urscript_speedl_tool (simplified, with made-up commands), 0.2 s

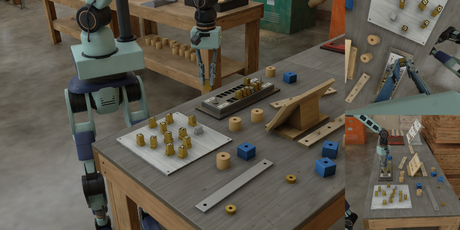R 83 573 1328, -1 100 -1, -97 -1 23, 19. Base. Camera 704, -3 47 88, 100 7 0

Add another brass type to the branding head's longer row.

speedl(in_tool([-0.111, -0.152, -0.001, -0.02, 0.00, 1.35]), a=5)
rq_move(234)
set_base([0.000, 0.000, 0.00])
